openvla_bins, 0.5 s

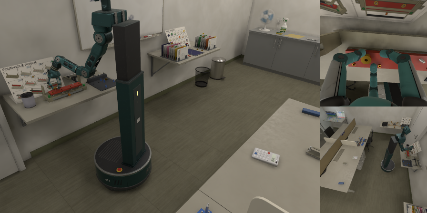R -882 -170 1930, -2 86 51, 94 -16 31, 39, tips 0 -31 154, 23 13 153, -23 13 152. Base. Camera 950, 2 -86 -52

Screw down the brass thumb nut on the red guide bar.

106 143 102 128 128 128 60 128 128 128 128 128 128 130 127 127 128 128 128
